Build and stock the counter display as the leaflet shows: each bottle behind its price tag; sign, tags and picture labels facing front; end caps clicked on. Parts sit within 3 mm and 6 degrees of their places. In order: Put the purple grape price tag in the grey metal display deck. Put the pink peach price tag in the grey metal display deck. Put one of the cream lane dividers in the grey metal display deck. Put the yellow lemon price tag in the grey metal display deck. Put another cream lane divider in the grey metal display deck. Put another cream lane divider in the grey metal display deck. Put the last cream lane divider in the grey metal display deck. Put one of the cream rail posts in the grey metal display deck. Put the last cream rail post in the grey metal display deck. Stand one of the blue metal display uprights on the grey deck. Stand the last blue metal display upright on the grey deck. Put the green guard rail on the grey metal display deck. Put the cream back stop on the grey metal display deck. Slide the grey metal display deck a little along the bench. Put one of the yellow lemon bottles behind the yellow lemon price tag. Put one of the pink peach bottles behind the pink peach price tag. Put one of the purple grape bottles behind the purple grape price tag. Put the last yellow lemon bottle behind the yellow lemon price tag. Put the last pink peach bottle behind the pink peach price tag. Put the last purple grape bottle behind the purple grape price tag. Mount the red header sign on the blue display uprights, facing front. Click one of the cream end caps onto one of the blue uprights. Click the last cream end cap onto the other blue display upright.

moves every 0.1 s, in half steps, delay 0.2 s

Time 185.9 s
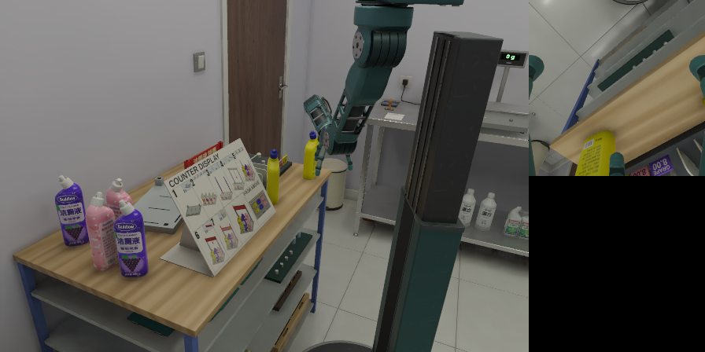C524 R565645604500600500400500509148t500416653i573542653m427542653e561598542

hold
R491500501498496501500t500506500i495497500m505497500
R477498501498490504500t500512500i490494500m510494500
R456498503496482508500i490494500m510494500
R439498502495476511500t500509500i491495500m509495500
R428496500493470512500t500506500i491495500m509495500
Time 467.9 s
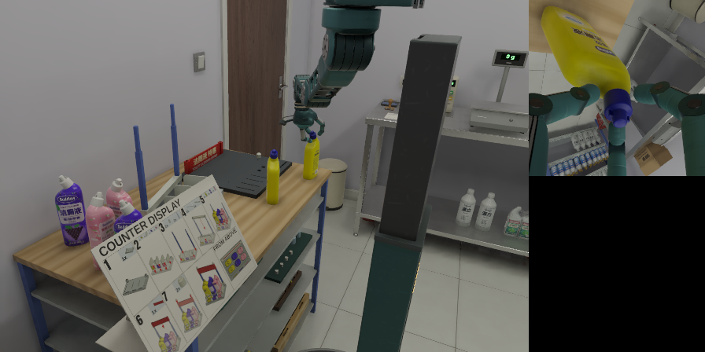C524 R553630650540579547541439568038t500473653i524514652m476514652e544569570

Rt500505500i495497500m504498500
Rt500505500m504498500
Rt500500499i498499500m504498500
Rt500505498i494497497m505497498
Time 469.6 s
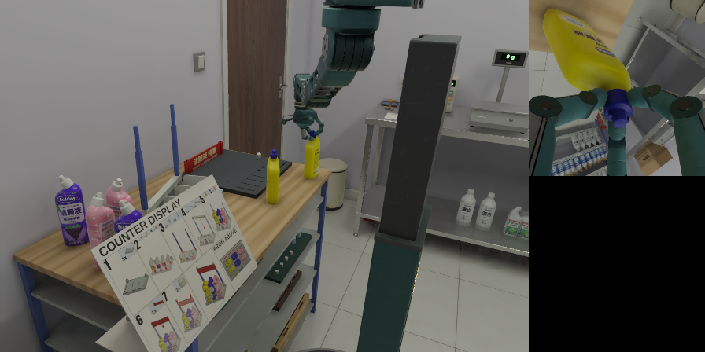C524 R553629650539579546541440568023t500481652i518510652m483510652e544569570

R469458502499478498500t500530481i463478470m534480472
R456470505499468498500m534481473
R450484506497462499500t500530482i463478470
R447484508498462501500
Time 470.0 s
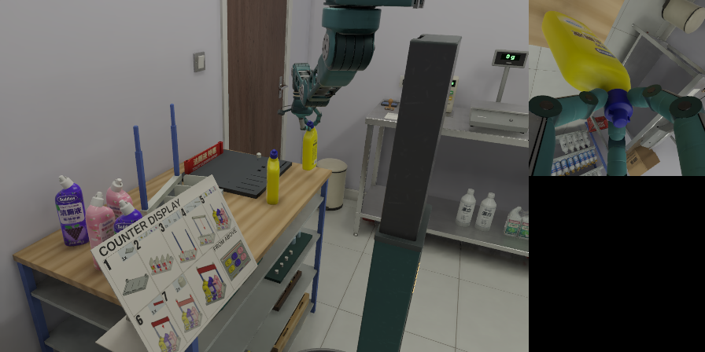C524 R549619652535579550534440573022t500481652i518510652m484509651e543568570

R448486507498462501500
R447486505500460500500
R448488503500460500500
R449490500500462500500
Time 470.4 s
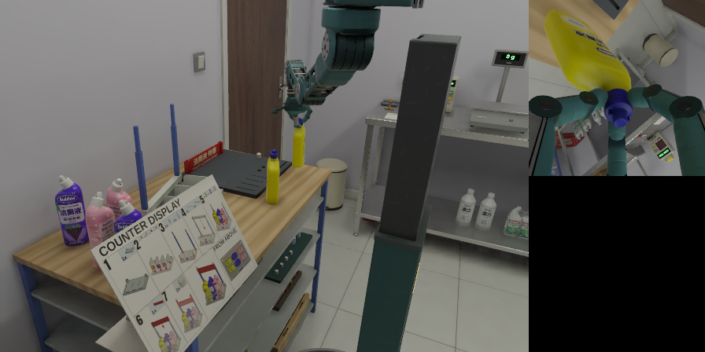C524 R538617654519581556513441580022t500481652i518510652m484509651e540567570

R448490498500462500500
R449490495500460500500
R450488494501460502500
R449490493499460503500
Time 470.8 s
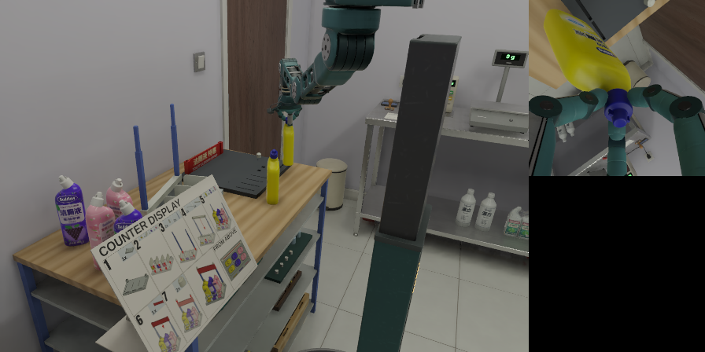C524 R526615654503581559490442581022t500481652i518510652m484509651e537566570

R450490490499462503500
R452490489499462503500
R451490484499460503500
R453490483499460503500
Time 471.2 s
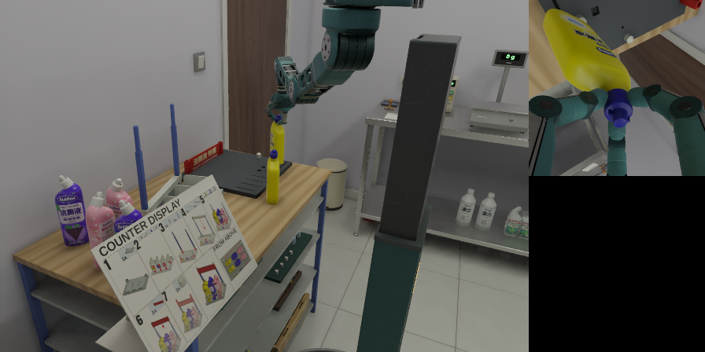C524 R515614653485581557469442575022t500481652i518510652m484509651e534566570

R454490481501462502500
R456490480501462502500
R456490477499460503500
R455488475498460504500i463477469m534482474
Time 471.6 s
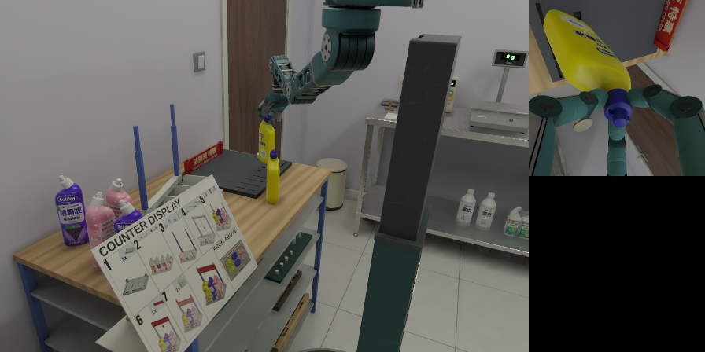C524 R505613650469581550450441564022t500481652i518510652m484509651e532566569

R456488473500462504500i463477469m534482474
R456488473500462504500i463477469m534482474
R457488470500460504500i463477469m534482474
R456486468499460503500i463477469m534482474
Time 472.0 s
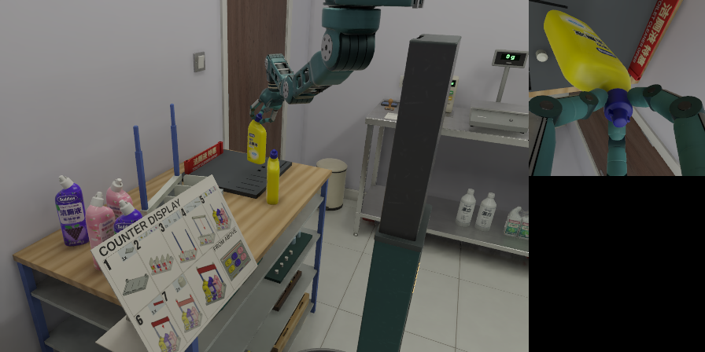C524 R495611645455580539436440548022t500481652i518510652m484509651e530566569

R456488465499460503500t501529482i463477469m534482474
R457488467500462504500t501529482i463477469m534482474
R458488464500462504500t501529482i463477469m534482474
R457486463500460504500t501529482i463477469m534482474
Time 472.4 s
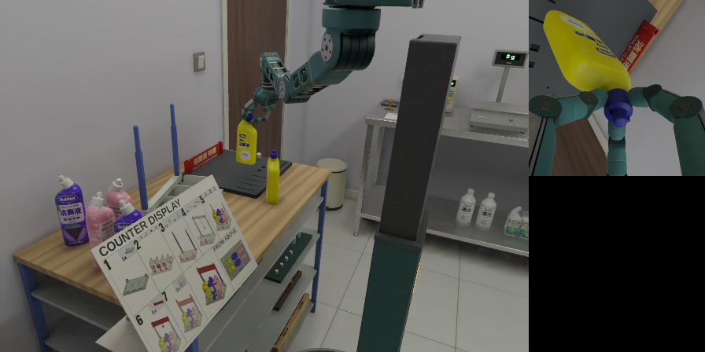C524 R487610639445580525427440531022t500481652i518510652m484509651e527565568

R458484460500460504500t501529482i463477469m534482474
R457484458499460505500t501529482i463477469m534482474
R456486456499462505500t501529482i463477469m534482474
R455486455500462504500t501529482i463477469m534483474
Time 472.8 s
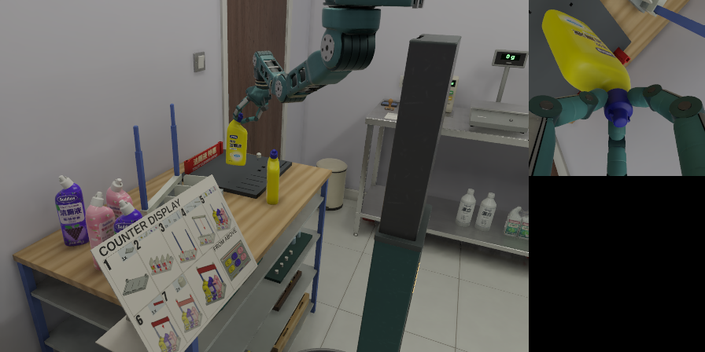C524 R476607630438578507423437507022t500481652i518510652m484509651e524564567

R455488452500462504500t501529482i463477469m534483474
R454486450500460504500t501529482i463477469m534483474
R455486447499460503500t501529483i463477469m534483475
R454486446500460504500t501529483i463477469m534483475
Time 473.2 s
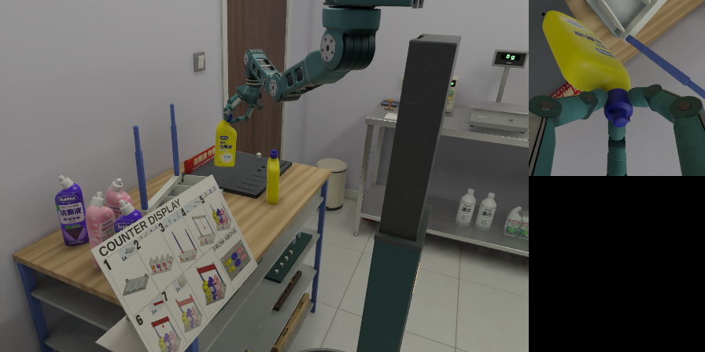C524 R467605620436576489425435486022t500481652i518510652m484509651e519563566

R452486442500462504500t501529483i463477469m534483475
R450486439502462503500t501529482i463476468m534483474
R448486435502460503500t501529482i463476468m534483474
R450488434501460502500t501529482i463476468m534483474
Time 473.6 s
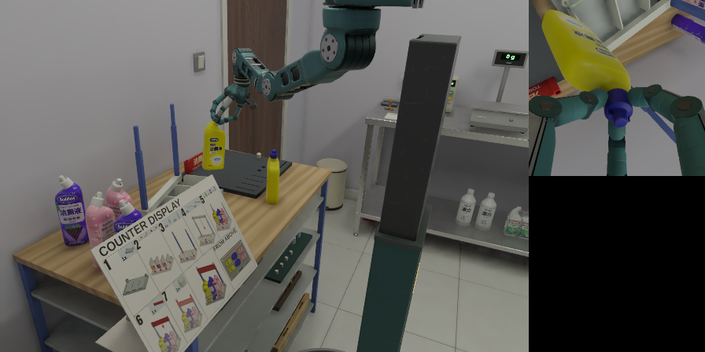C524 R457603609440575471433434466022t500481652i518510652m484509651e513562564

R448488428501460502500t501529483i463476469m534483475
R448488424501462502500t501529483i463476469m534483475
R447490418502462503500t501529483i463476469m534483475
R446490411502462503500t501529483i463476468m534483475
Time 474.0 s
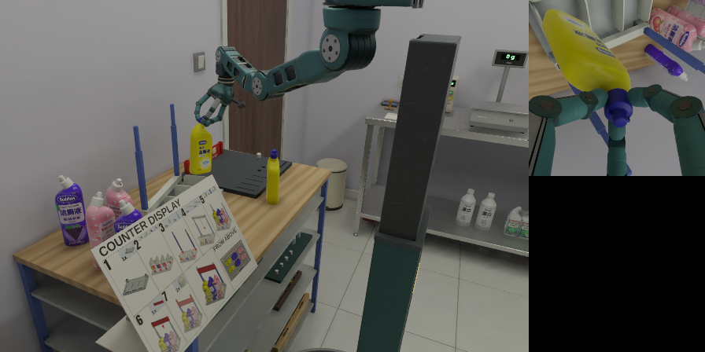C524 R447602596448575458445434450022t500481652i518510652m484509651e506561559

R444494405503462501500t501529483i463476468m534483475
R445496402503462501500t501529483i463476468m534483475
R447500399505464501500t501529482i463476468m534483475
R450504399505466501500t501529482i463476468m534483475
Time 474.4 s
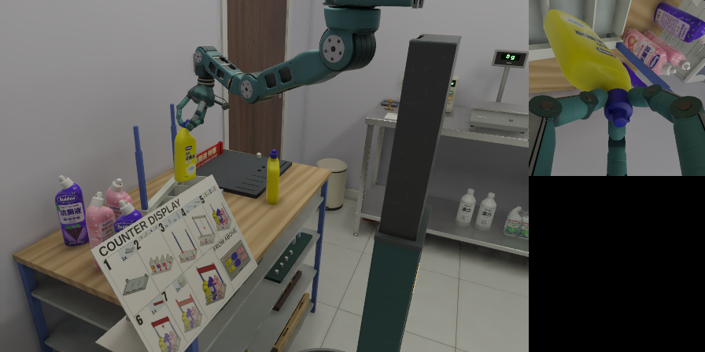C524 R434601576463575446463435434022t500481652i518510652m484509651e497562552

R454510402505470501500t501529482i463476468m534483475
R460514412504474500500t501529483i463476468m533483475
R470516429504480500500t501529483i463476468m533483475
R480514449504486500500t501529483i463476468m533484476
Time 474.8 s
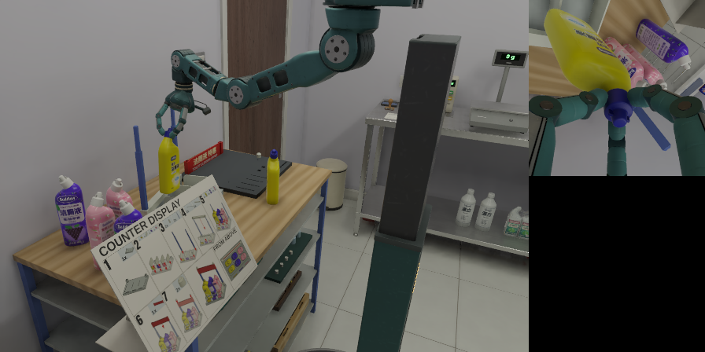C524 R425602558474577442479437425022t500481652i518510652m484509651e489563541

R489508474503492501500t501529482i463476468m533484475
Rt501529483i463476468m533484476
Rt501529483i463476468m533484476
Rt501529483i463476468m533484476
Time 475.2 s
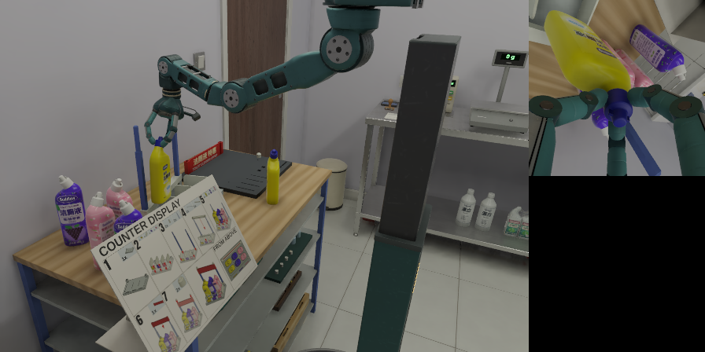C524 R420606546482579442487440421022t500481652i518510652m484509651e485564534

R503496501t501529483i463476468m533484476
Rt501529483i463476468m533484476
Rt501529483i463476468m533484476
Rt501529483i463476468m533484476
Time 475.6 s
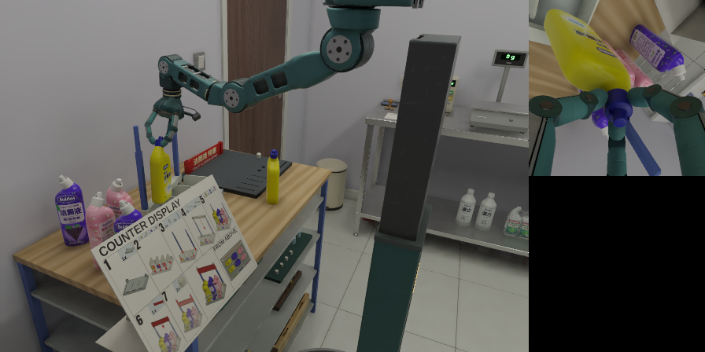C524 R420606546481579442487440421022t500481652i518510652m484509651e485564534

Rt501529483i463476468m533484476
R503498501502498499500t501529483i463476468m533484476
R502504499502496496500t501529483i463476468m533484476
R499518498503496494500t501529482i463476467m533484476
R499534498502496496500t501529483i463476467m533484476
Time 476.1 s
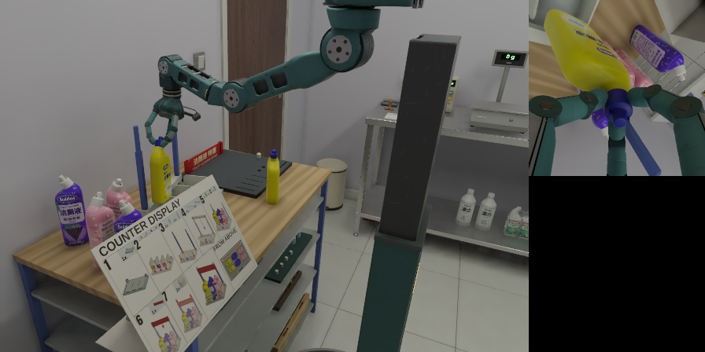C524 R420606546481579442487440421022t500481652i518510652m484509651e485564534

R500548500t501529482i463476467m533484476
R503552501502500499500t501529483i463476468m533484477
R503548501t501529483i463476468m533484477
R503538501t501529482i463476467m533484476
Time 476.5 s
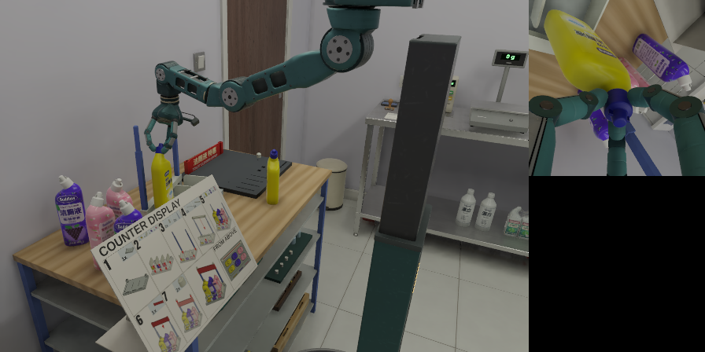C524 R420611546486581443488441420022t500481652i518510652m484509651e484563533

R501524502t501529483i463476467m533484476
Rt501529483i463476467m533484476
Rt501529483i463476467m533485477
R503496501t501529483i463476467m533485477
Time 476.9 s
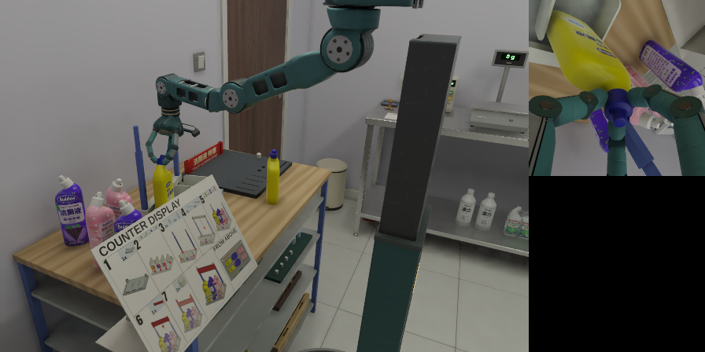C524 R420622546486581443487442420022t500481652i518510652m484509651e484564533

Rt501529483i463476467m533485477
Rt501529483i463476467m533485477
Rt501529483i463475467m533485477
Rt501529483i463475467m533485477
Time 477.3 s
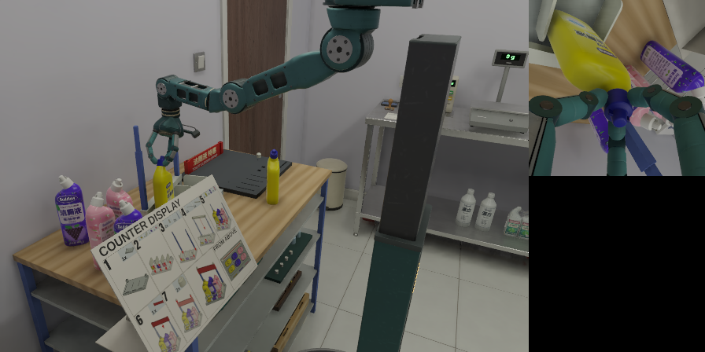C524 R420622546486581444487442419022t500481652i518510652m484509651e484564533

R500496500t501529483i463475467m533485477
R496496498500496500500t501529483i463475467m533485477
R494498497500494500500t501529483i463475467m533485477
R495500499t501529483i463475467m533485477
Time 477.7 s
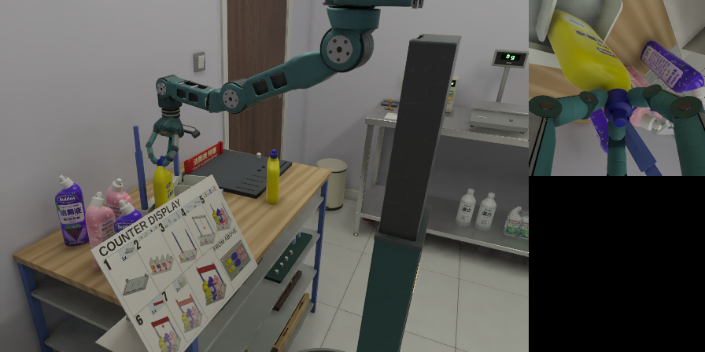C524 R420622546486581444487442419022t500481652i518510652m484509651e484564533

R497500499t501529483i463475467m533485477
R500500500t501529483i463475467m533485477
R502502499t501524487i469479475m527488483
Rt500509496i487491493m511495495
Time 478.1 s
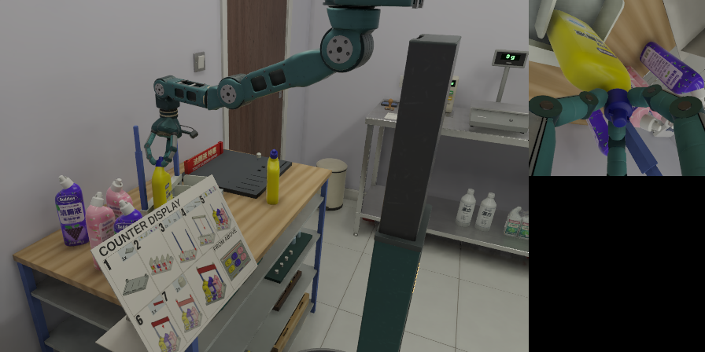C524 R419623546488581443489442419022t500481652i518510652m484509651e483561533

Rt500499500i500500501m500500501
Rt500499500i501500500m499500500
Rt500499500i501501500m499501500
Rt500499499i501501499m498501499
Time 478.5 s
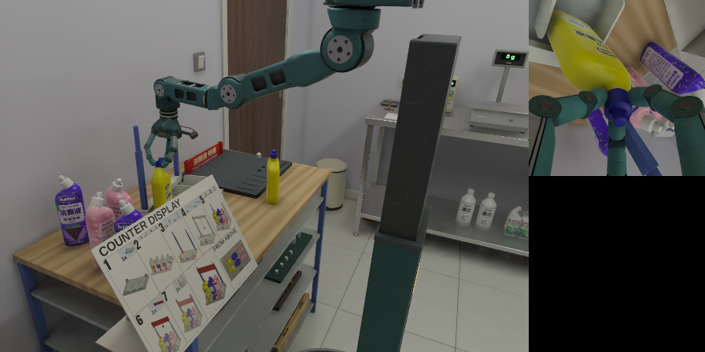C524 R419623546488581443490442419024t500480652i519511653m483510652e483561533

Rt500496499i504502499m496502499
Rt500493500i505503499m495503500
Rt500495501i504502500m495503501
Rt500497501i502501500
hold
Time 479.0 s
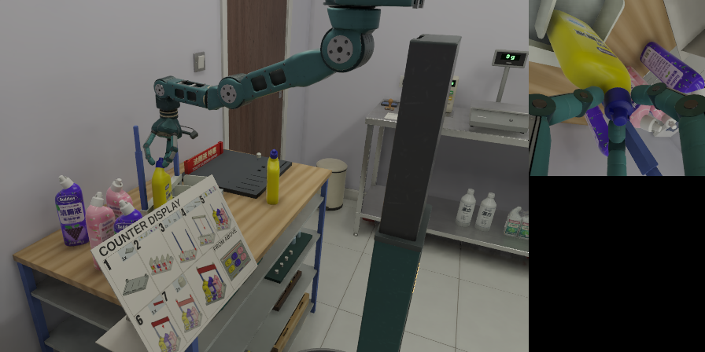C524 R419623546488581443489442419034t500475652i523513652m479512651e483561533

hold
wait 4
R502500499499502503500
R501502497500506504500t500503500i498499500m502499500
Rt500505500i496498500m504498500
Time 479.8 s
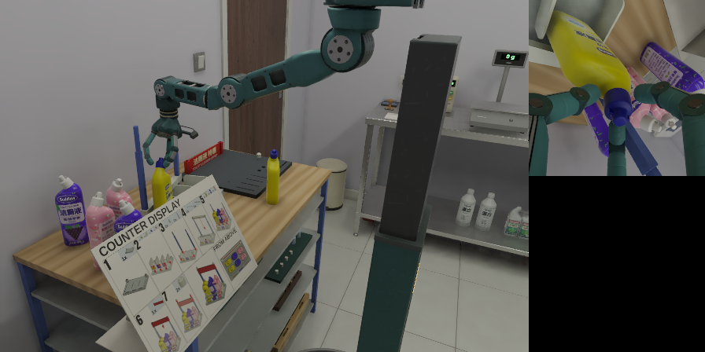C524 R419623546488581443489442419039t500472653i525514652m476514652e483561533

Rt500505500
Rt500505500i496498500m504498500
Rt500505500i496498500m504498500
Rt500505500i496498500m504498500
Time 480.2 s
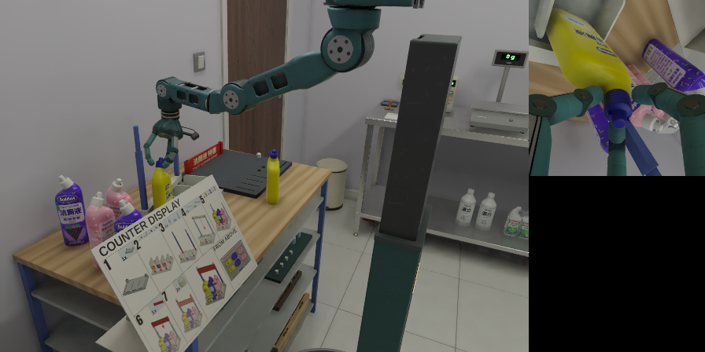C524 R419624545484581444488442419032t500476653i522513652m479512652e484565532

Rt500500499i499499500m504498500
Rt500502499m501500500
Rt500514494i485491492m514492492
Rt500525487i471483481m527484481
Rt500526486i470482479m529483479
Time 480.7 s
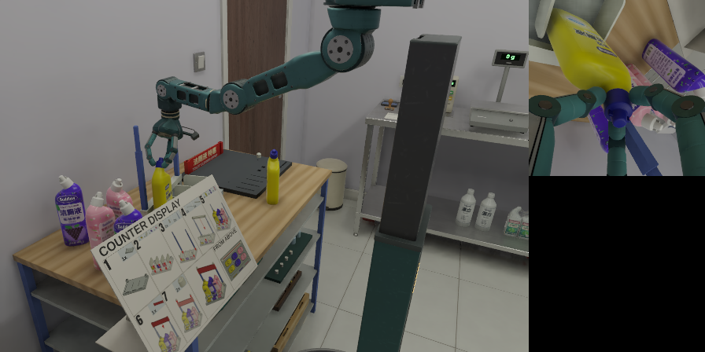C524 R419624546485581444488442419027t500478653i520511653m482510653e484565532

Rt500523488i473484482m525485483
hold
hold
hold
hold
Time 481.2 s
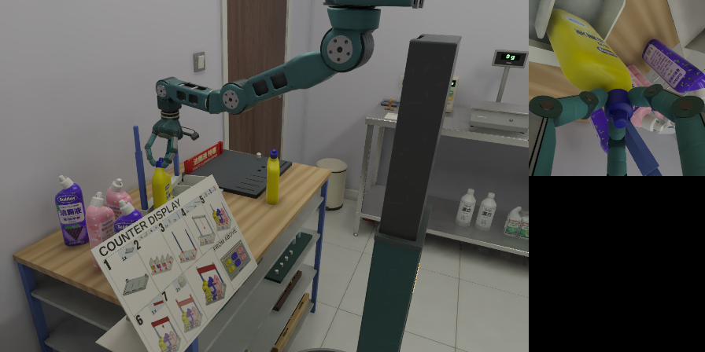C524 R419624545485581444488442419022t500481652i519511652m484509651e484565532

R500496500
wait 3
R503494501
R503492501
R500490500
R500492500
hold
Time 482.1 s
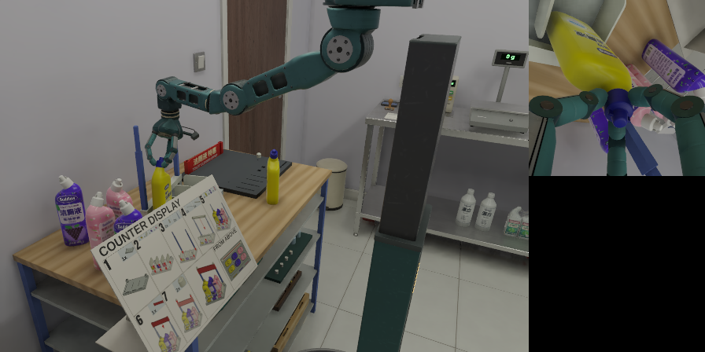C524 R419623545485581444488442419022t500481652i519511652m484509651e485565532

hold
Rt500525486i469481478m528485480
Rt500528484i466480475m531483477
Rt500530481i464478470m534481473
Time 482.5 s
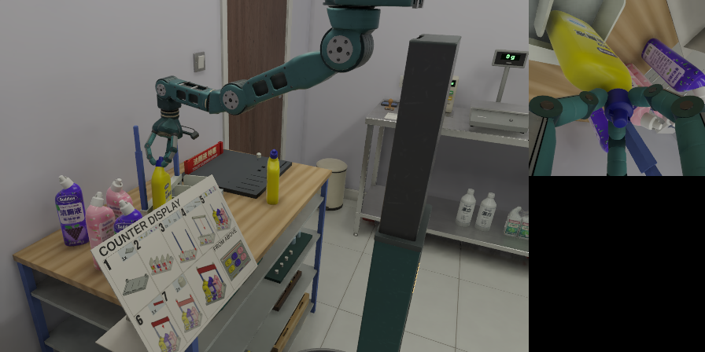C524 R419623545485581444488442419022t500481652i519511652m484509651e484565532

Ri464478471m533481474
Ri464478471
R504494502501500497500i464478471m533482474
R506494503501502495500
R505494504i464478471m533482474
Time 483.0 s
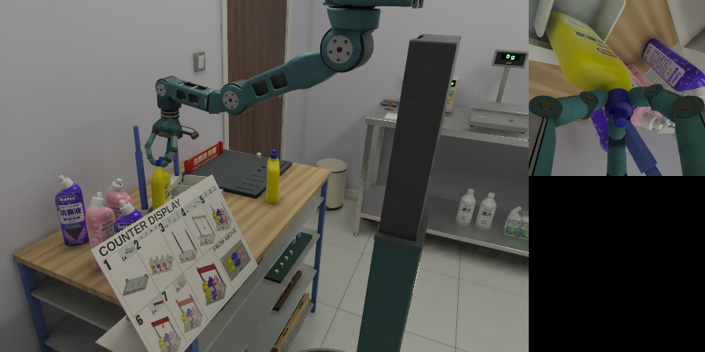C524 R419623545485581444488442419022t500481652i519511652m485509651e484565532

R504496502501500497500i464478471m533482474
R503494501i464477470m533482474
Ri464477470m533482474
Ri464477470m533482474
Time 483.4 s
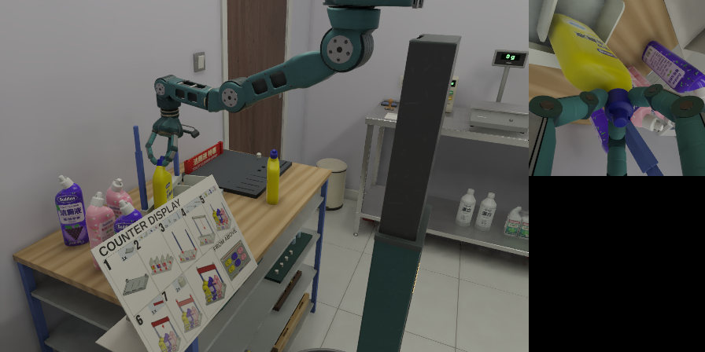C524 R420623546487582445486443419022t500481652i519511652m485509651e484563533

Rt501530482i464477470m533482474
Ri464477470m533482474
Rt501530482i464477470m533482474
Rt501530482i464477470m533482474
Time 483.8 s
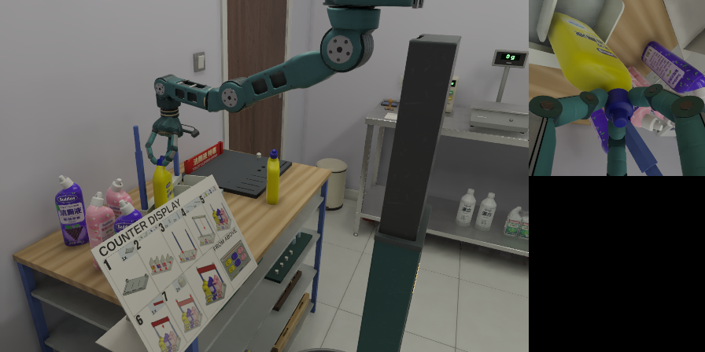C524 R420622546487582445486443419022t500481652i519511652m485509651e484563533

R503496501t501530482i464477470m533482474
Rt501530482i464477470m533482474
Rt501530482i464477470m533482474
Rt501530482i464477470m533482474
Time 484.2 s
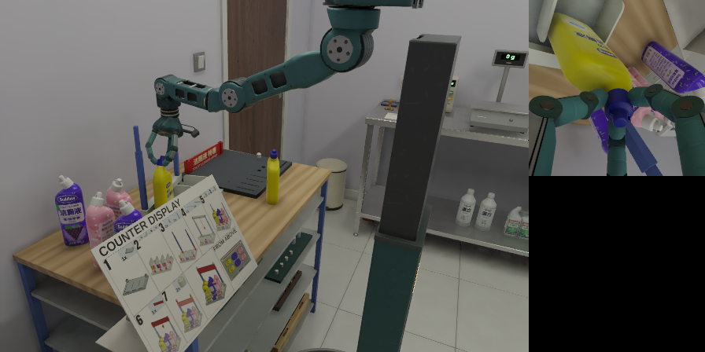C524 R420622546487582445486443419022t500481652i519511652m485509651e484563533

Rt501530482i464477470m533482474
R502498499t501530482i464477470m533483474
R502500499t501530482i464477470m533483475
R500502500t501530482i464477470m533483475
R500502500t501530482i464477470m533483475
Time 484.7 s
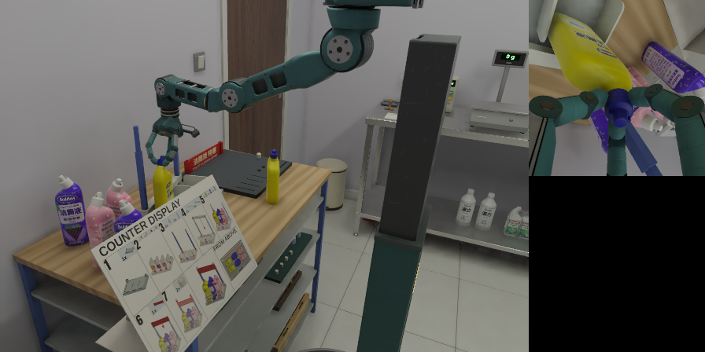C524 R420622546487582445486443419022t500481652i519511652m485509651e484564532

R500500500t501530482i464476470m533483475
R502500499t501530482i464476470m533483475
R502502499t500516493i480486488m519490490
Rt500499500i499500500m501500500
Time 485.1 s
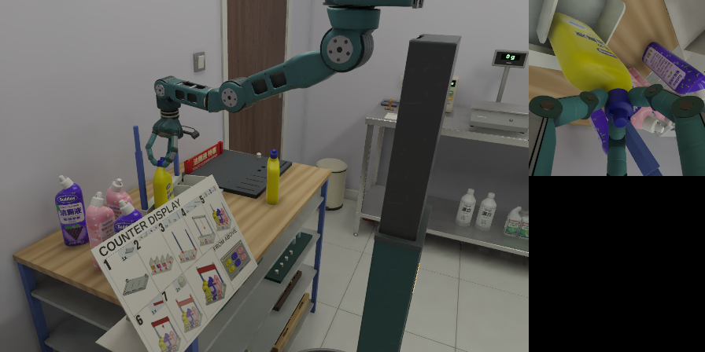C524 R420623546487582445486443419022t500481652i519511652m485509651e484563532

Ri501500500m499500500
Rt500499500i501501500m499501500
Rt500499499i501501499m499501499
Rt500498499i501501499m499501499
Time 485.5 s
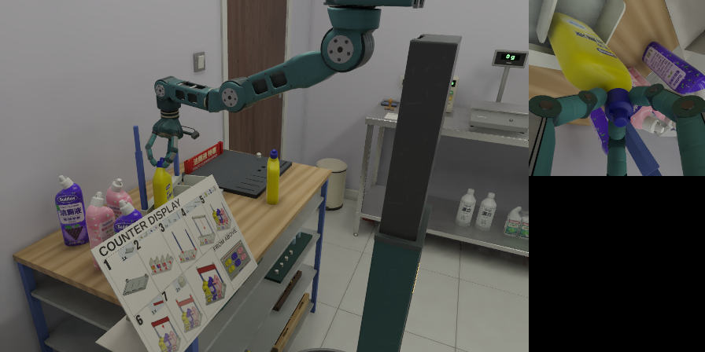C524 R420624546487582445486443419026t500479652i520512653m483510652e484563532

Rt500493500i505503500m494503500
Rm493504500
Ri502501501m493504501
Rm497502501
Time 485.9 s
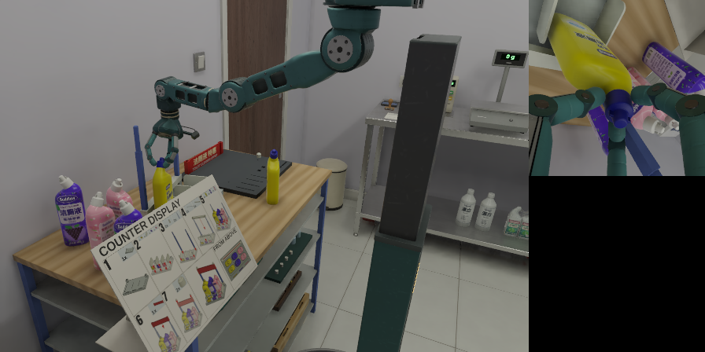C524 R420624546487582445486443419031t500477652i522513652m480511651e484563532

hold
hold
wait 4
R503482512m501500500
R505462525t500499500i501501500m499500500
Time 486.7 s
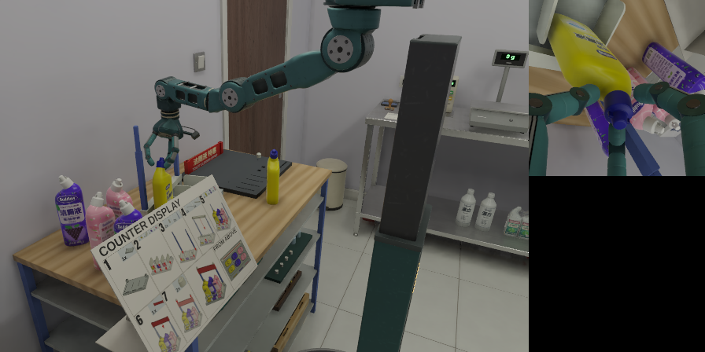C524 R420624546487582445486443419040t500472652i524514653m475515653e484563532

R506442538501502502500
R504430539499504503500
R489418529495512508500
R472410516490520515500
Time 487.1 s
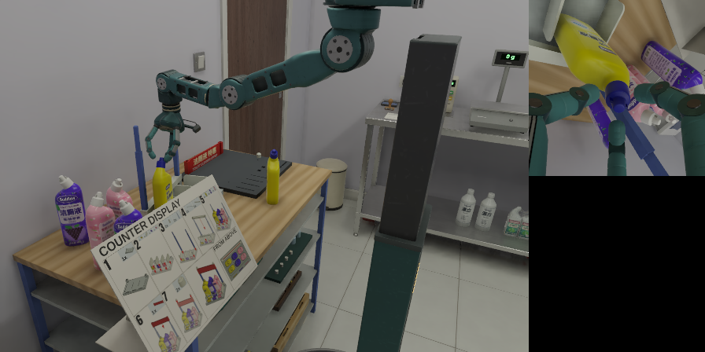C524 R421617550486582445486443419041t500471652i525514653m475515653e484561535

R459412501488528519500
R454418492488532519500
R450426486488534519500
R447434480487534517500
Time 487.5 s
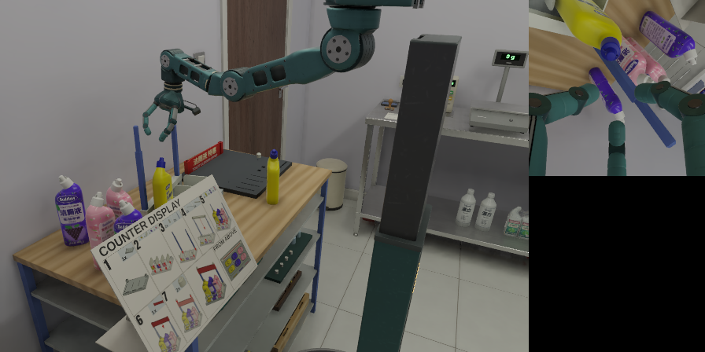C524 R416600554472578444481438424042t500471652i525515653m474515653e484557539

R445446474488534514500
R442454469487534513500
R443464462487536510500
R443470459486536508500
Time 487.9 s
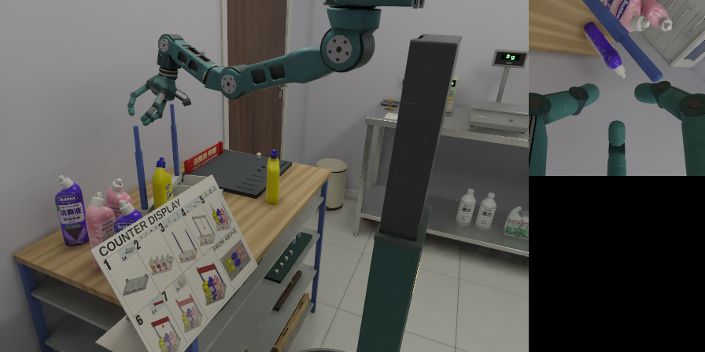C524 R405586551449568448472429435042t500471652i525515653m474515653e482555538

R449480456486536508500
R453484456488538507500
R459490457487538505500
R461492458486536504500
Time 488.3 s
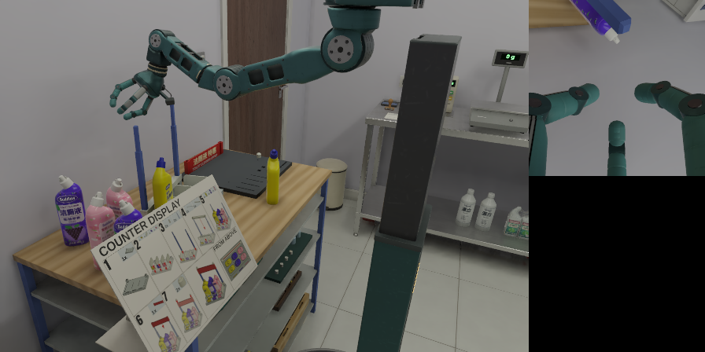C524 R392579543433560457462422451042t500471652i525515653m474515653e479555532

R467496459486536504500
R471498459487538501500
R478504462486538499500
R483508463485536497500
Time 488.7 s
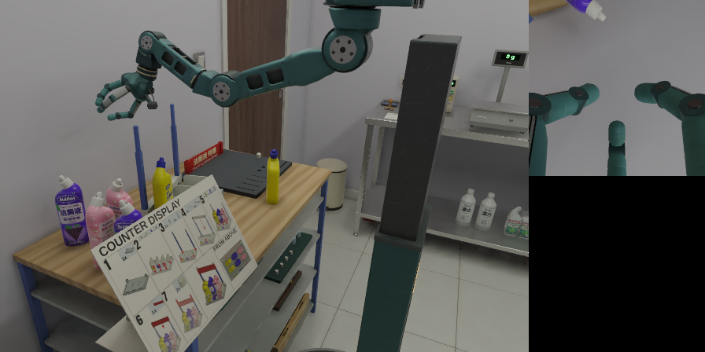C524 R384577535421554471454417469042t500471652i525515653m474515653e477558525

R490512467485536497500
R493514469484536496500
R500518472483536491500
R503522473482534490500
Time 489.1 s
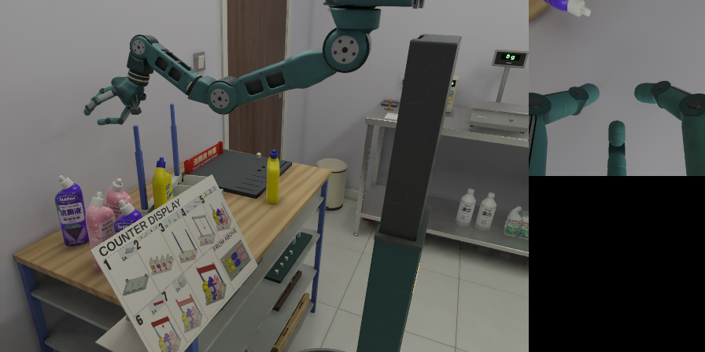C524 R380578527416553487447415491042t500471652i525515653m474515653e476561517

R506524475482534490500
R509526476482534490500
R510526478482534490500
R513528478482532490500
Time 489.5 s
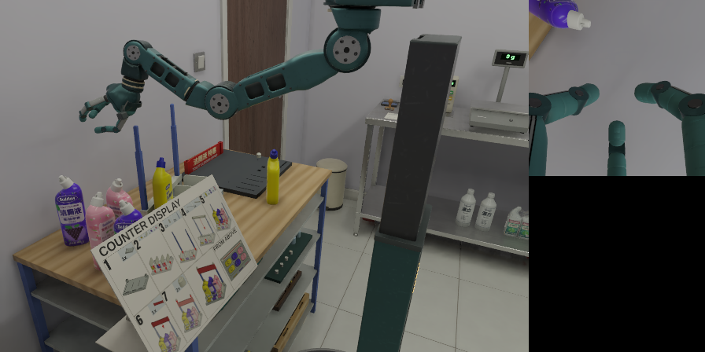C524 R380583522418558501443419515042t500471652i525515653m474515653e476563512

R515530482481532488500
R515530482481532488500
R515530482481532488500
R518530483481532488500
